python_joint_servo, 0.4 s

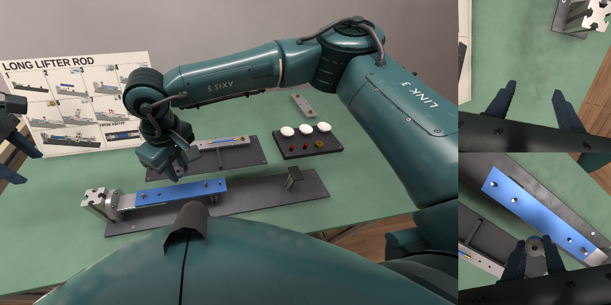R joints 96 4 -97 98 -84 83 -138, 363 66 126, -1 0 -100, -77 63 1, 26. L joints 126 75 -123 110 -81 89 -57, 399 377 177, 0 0 -100, -100 0 0, 57. Torso joints 421. Base. Head -10 50. Camera 105 -13 485, 63 -11 -77, -17 -98 0
right.servo_j([1.684, 0.073, -1.689, 1.703, -1.463, 1.449, -2.410])
right.gripper.move(0.026)
left.servo_j([2.201, 1.303, -2.139, 1.928, -1.414, 1.555, -0.989])
left.gripper.move(0.057)
torso.move(0.421)
base.move(0.000, 0.000, 0.000)
head.move(-0.173, 0.873)

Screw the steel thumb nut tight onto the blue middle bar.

right.servo_j([1.670, -0.195, -1.660, 1.463, -1.458, 1.474, -2.579])
right.gripper.move(0.000)
left.servo_j([2.201, 1.303, -2.139, 1.929, -1.414, 1.555, -0.988])
